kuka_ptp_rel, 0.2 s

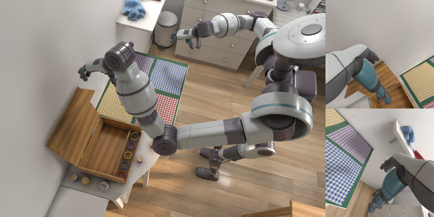R joints 28 67 -19 134 29 -88 41, 548 -410 219, 0 -34 -94, 100 -6 2, 119, tips 21 -14 152, 30 130 154, 6 130 155. L joints 77 18 -13 96 23 -114 16, 806 228 494, 0 0 -100, -100 0 0, 119, tips 21 13 152, 30 -130 154, 6 -130 154. Torso joints 521. Base. Camera 440 741 1328, 7 -49 -87, -95 -29 9

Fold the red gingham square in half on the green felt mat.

R: PTP_REL {A1 1.59, A2 -5.16, A3 -2.83, A4 -0.86, A5 -2.22, A6 -0.98, A7 0.85}
L: PTP_REL {A1 0.00, A2 0.00, A3 0.00, A4 -0.07, A5 0.00, A6 0.05, A7 -0.02}
